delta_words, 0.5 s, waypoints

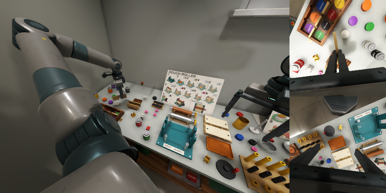R 408 341 239, 0 100 0, -58 0 81, 128. L -186 485 618, 2 100 2, -33 -1 94, 7. Base. Head 55 38. Camera 607, 0 62 78, 100 0 0

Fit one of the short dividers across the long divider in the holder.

R right 0 tipaway 0 L left 142 down 2 near 42 tipaway 1 ccw 36 tipright 2 close 7 B500500500
